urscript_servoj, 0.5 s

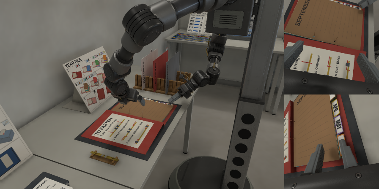R joints 9 10 -100 83 53 -37 67, 298 53 38, 67 39 -63, 0 -85 -53, 32. L joints 67 59 -122 86 -17 31 -149, 415 338 145, -1 -70 -71, -100 1 0, 110. Torso joints 915. Base. Camera -40 1306 690, 35 -83 -43, -92 -39 1
servoj([0.1601, 0.1693, -1.7396, 1.4546, 0.9277, -0.6409, 1.1726]) # right
rq_move(180) # right
servoj([1.1754, 1.0240, -2.1248, 1.5049, -0.2923, 0.5454, -2.5988]) # left
rq_move(0) # left
set_torso([0.915])
set_base([0.000, 0.000, 0.0000])

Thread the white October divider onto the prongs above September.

servoj([0.3009, 0.2596, -1.7917, 1.8010, 0.8417, -0.7435, 0.9965]) # right
rq_move(222) # right
servoj([1.1771, 1.0259, -2.1250, 1.5078, -0.2934, 0.5444, -2.5990]) # left
set_base([0.000, 0.000, -0.0003])
